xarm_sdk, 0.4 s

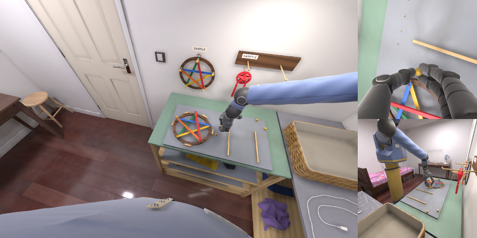R 763 -132 99, 30 4 -95, -92 -26 -30, 5, tips 0 -15 177, 15 13 179, -15 13 178. Base. Camera 131 13 888, 60 17 -78, 27 -96 -1
arm.set_servo_cartesian([762.6, -131.9, 99.2, -162.8, -2.5, -75.3])
arm.set_gripper_position(30)
arm.move_thumb(0.0, -15.2, 176.6)
arm.move_index(15.2, 12.7, 178.6)
arm.move_middle(-15.2, 12.6, 178.1)
base.move(0.0, 0.0, 0.0)

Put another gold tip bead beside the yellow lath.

arm.set_servo_cartesian([721.0, -40.6, 103.2, -162.7, -2.1, -67.9])
arm.set_gripper_position(0)
arm.move_thumb(0.0, -9.4, 174.5)
arm.move_index(15.2, 7.9, 177.1)
arm.move_middle(-15.2, 7.8, 176.3)
base.move(-0.1, -0.1, 0.0)
